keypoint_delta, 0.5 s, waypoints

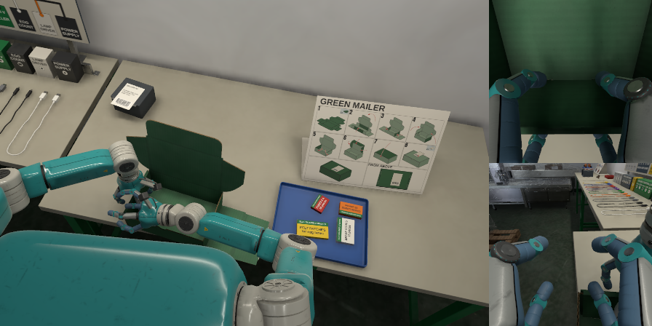R -287 992 516, -95 23 21, 31 70 65, 67, tips 0 -41 124, 39 0 123, 0 39 123, -39 0 123. L -276 1088 616, -1 100 1, 45 1 -89, 73, tips 0 44 123, 43 0 123, 0 -43 124, -43 0 124. Base. Camera 1983, 5 82 57, 100 -6 0

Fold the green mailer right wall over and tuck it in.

R607491447485475479524546525t500478500i524500500m500524500r476500500 L507443496545501470456499529t500525499i525500500m500475499r475500499 B500500500
